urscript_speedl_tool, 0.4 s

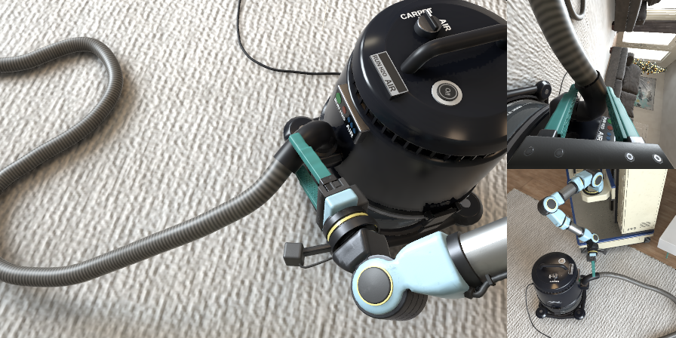R 91 595 311, -37 30 88, -11 -95 28, 46. Camera 896, 4 90 43, 100 -4 0

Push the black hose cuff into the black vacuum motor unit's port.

speedl(in_tool([0.001, -0.013, 0.003, 0.00, 0.03, 0.09]), a=5)
rq_move(153)
